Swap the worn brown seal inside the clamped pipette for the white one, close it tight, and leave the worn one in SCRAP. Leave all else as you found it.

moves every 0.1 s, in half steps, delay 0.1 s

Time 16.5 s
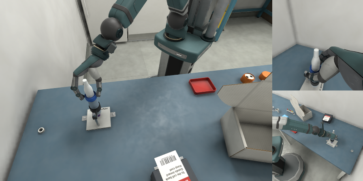C551 R459602330513580441402502481041t516518624i521575625m504575625e533526432

R497498493526484504500t501509498i500496499m500499499
R497496487553462512500t502520495i500489497m500495498
R499494485565444520500t503531491i499482495m500491497
R499494485567426530500t502532490i499483495m500492498
R503496486563414538500t502533489i499481494m501491497
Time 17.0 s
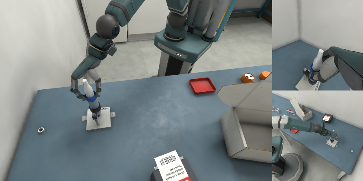C551 R460602329517590461406502465033t516522624i521569624m504570624e530529428

R507498489553406545500t501531490i500483495m501492498
R508502492543402551500t500528491i500485496m501493498
R511504496535404562500t499524493i500488497m500495498
R513506499525406568500t498519495i499491498m500496499
R512510503516418572500t497515496i499494499m500497499
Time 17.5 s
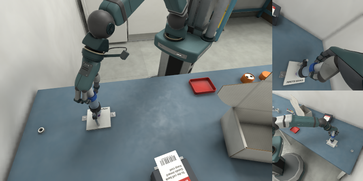C551 R461602329482598508463501407031t518522624i522568624m504569625e529533423

R509512504508432572500t497513497i499495499m500498499
R505512505500450562500t496511498i499496500
R503512505497468549500t496513497i499494499
R500508502497484528500t497518496i500491498m500495498
R496506499500494510500t498519495i500489497
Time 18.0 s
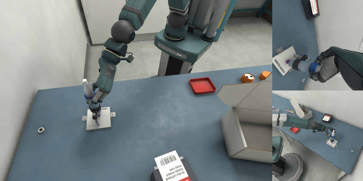C551 R462602330433574492514502401033t517522624i521569625m504571625e536526429

Rt498521495i500488497m501493498
Rt498522495
R492504498500502498500t499517496i499491498m500495498
R491500496504510482500t499506499i500497500m500498500
R489498495506522465500t500499500i500501500m500501500
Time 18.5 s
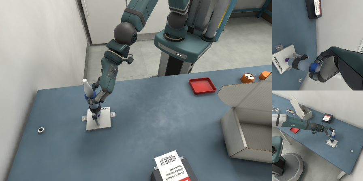C551 R462602330428568488518502402032t516522624i522568624m504571625e537526430

R485496492502538447500t500497500i500503500m500504500
R483496492499556434500t500496500i500505500m500505500
R483494494490574428500
R484494498481586432500i500502500
R485494503472592438500
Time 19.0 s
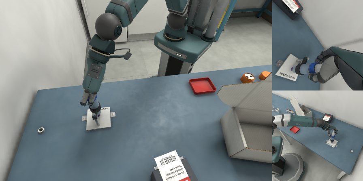C551 R460602329471595509476502403042t517517624i522573625m504575625e530532423

R488498507462596444500t499500500i500501500m500501500
R489500510452596452500i500502501
R492500515442590460500i499503501m500501500
R496502516436580468500
R498504516432566476500t499505500i499495500m500495500
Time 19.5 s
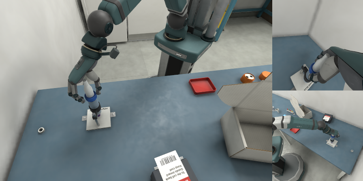C551 R459602329516595472411502454044t516517624i522576625m504577625e529531426

R499506512440548484500m500495500
R500506508457528492500t499505500i500494500m500495500
R500500502492506498500t500503500i500498500m500501500
R497498495528484504500t501514497i500493498m500498499
R497496487553462512500t503526493i500485496m500493498
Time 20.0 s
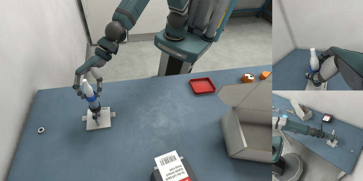C551 R459601330510573432401502488037t515520625i521571626m504572625e533526432

R497494485563444519500t503531490i500482494m500491497
R499494485567426530500t502529491i499484495m500493498
R503496486563412538500i499484496m501492498
R507500487553406545500t501526492i499485496m501494498
R511502490543404551500t501523494i500487497m501495499
